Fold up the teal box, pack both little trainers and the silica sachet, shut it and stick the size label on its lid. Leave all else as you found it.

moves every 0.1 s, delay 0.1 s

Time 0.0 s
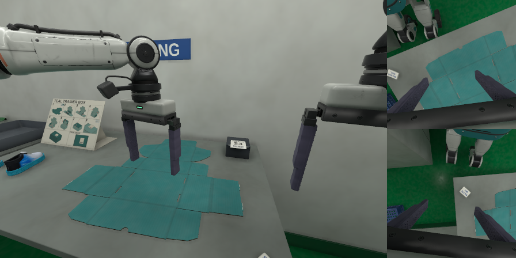C520 R559547298500600500411500546128e594494233 L472558338500600500411500545128e408496298 E527520

hold
E508510
E528535
E551564
E565582
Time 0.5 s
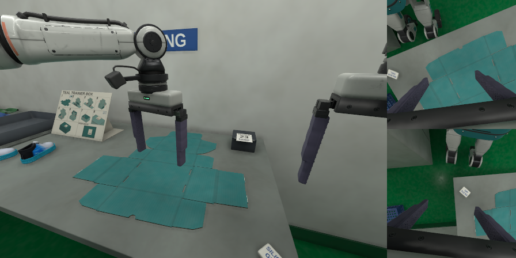C524 R564545294500600500414500551128e594492227 L479556340500600500414500551128e413494304 E531524

E563579
E544554
hold
hold
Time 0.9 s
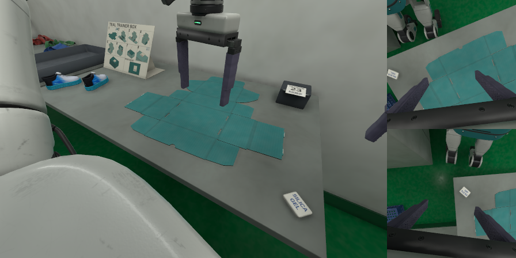C541 R578539279500600500429500570128e591486206 L506549343500600500429500570128e433488325 E545542

hold
hold
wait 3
R500497500e500497500 L500497500e500497500
R500490500e500490500 L500490500e500490500
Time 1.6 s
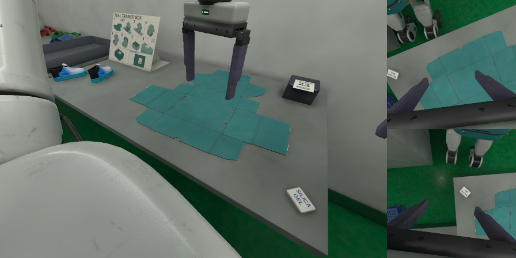C543 R579539278500600500430500571128e591485205 L508549343500600500430500571128e435488326 E546543

R500482500e500483500 L500482500e500483500
R500477500e499479500 L500477500e500479499
R500474500e498478501 L500474500e501478499
R500477500e499479500 L500477500e500479499
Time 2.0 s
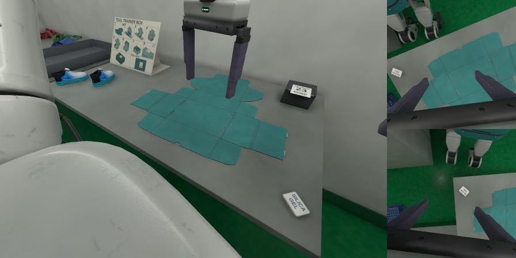C543 R579537278500600500430500571128e590486205 L508548344500600500430500571128e435488326 E546543

R500480500e500480500 L500480500e500480500
R500482500e501481500 L500481500e500480500
R500480500e501480500 L500480500e500480500
R500479500e500479500 L500480500e500480500
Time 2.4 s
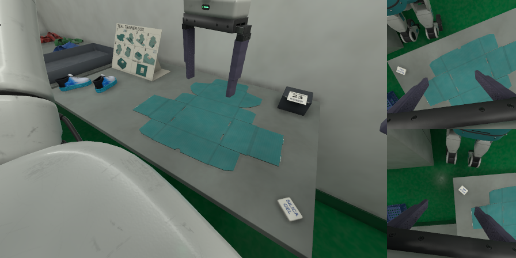C543 R579537278500600500430500571128e590486205 L508547344500600500430500571128e435488326 E546543

R500480500e500480500 L500481500e500480500
R500482500e500480500 L500481500e500480500
R500483500e501481500 L500482500e500481501
R500487500e502483499 L500487500e499483502
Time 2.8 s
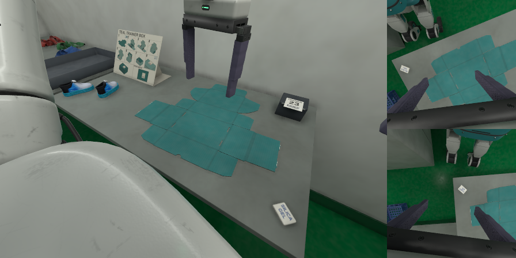C543 R579537278500600500430500571128e590486205 L508547344500600500430500571128e435488326 E546543

hold
hold
hold
hold
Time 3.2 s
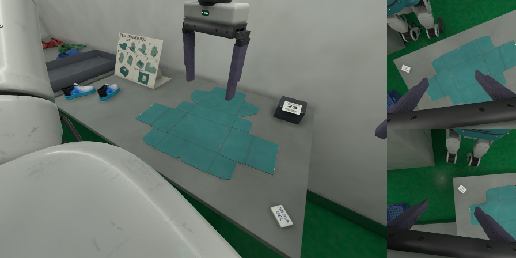C543 R579539278500600500430500571128e591485205 L508549344500600500430500571128e435487326 E546543

hold
hold
B499500505
B496500513
B493500523
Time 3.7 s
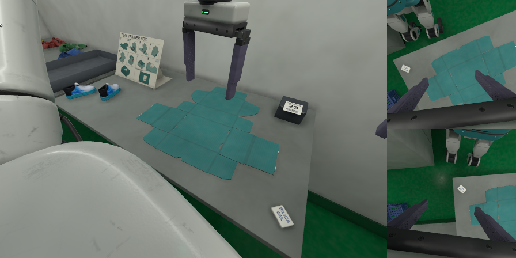C543 R579539278500600500430500571128e590485205 L508549344500600500430500571128e435487326 E546543

B490500532
L498500500 B487499541
R499500501 B485499549
B483499556
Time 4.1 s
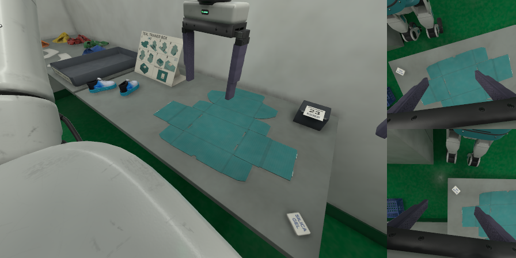C543 R579539278500600500430500571128e591485204 L508549344500600500430500571128e437487328 E546543

B481499562
B479499568
B478499573
L499499500 B477498577
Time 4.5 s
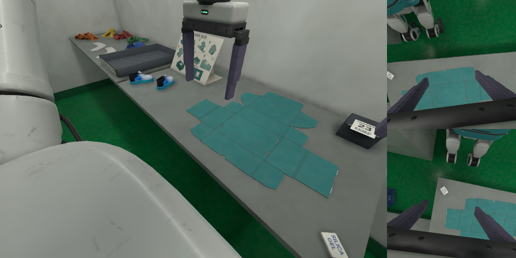C543 R578539278500600500430500571128e591485203 L508549344500600500430500571128e439488328 E546543

B476498579
R500499500 B476498580
B476498580
B476498580
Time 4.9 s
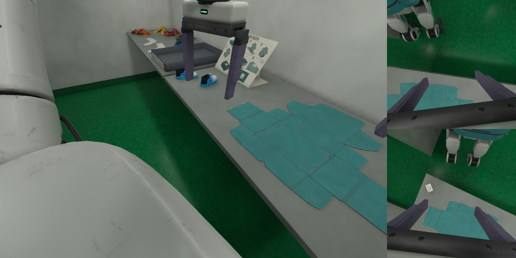C543 R578538278500600500430500571128e591485203 L507549344500600500430500571128e439488329 E546543

B476499578
B477499574
B479499569
B481498564
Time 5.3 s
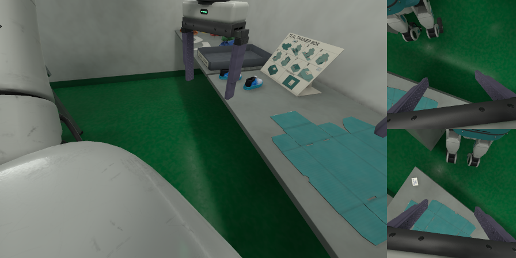C543 R578538278500600500430500571128e591485204 L508549344500600500430500571128e438488328 E546543

B483499559
B484499552
L501500500 B486499544
R501500499 B489500535
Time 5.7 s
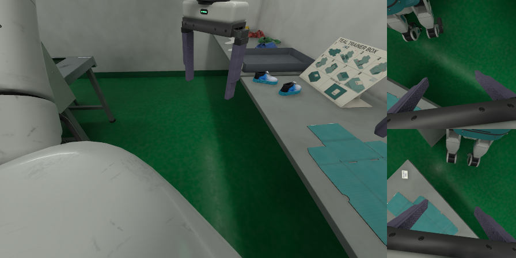C543 R578538278500600500430500571128e591485204 L508549344500600500430500571128e437488327 E546543

B493500526
R501501500 B495500517
L502501500 B498500508
R501500499 L501500499 B504500503
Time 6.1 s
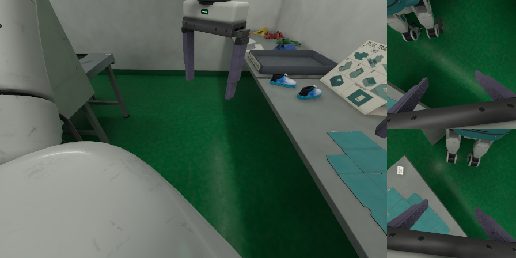C543 R579538278500600500430500571128e591485205 L508549344500600500430500571128e435487326 E546543

B513500503
B524500507
B535500510
B544501513
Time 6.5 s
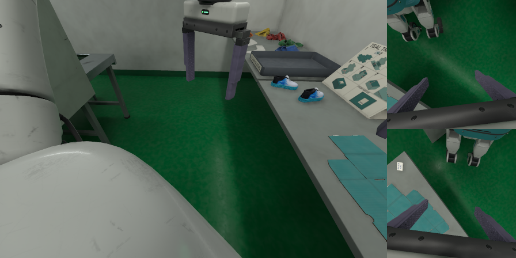C543 R579538278500600500430500571128e591485205 L508549343500600500430500571128e435487326 E546543

B552501516
B558501518
B563501519
B565501519
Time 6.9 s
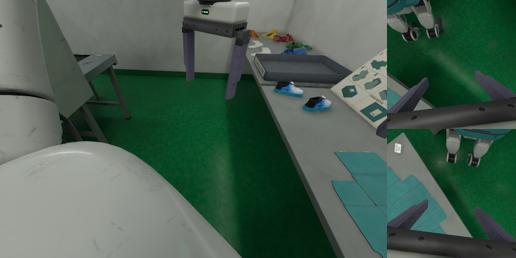C543 R579538278500600500430500571128e588485202 L508549343500600500430500571128e433487324 E546543

B566501520
R499500500 B564501520
B561501519
B557501517
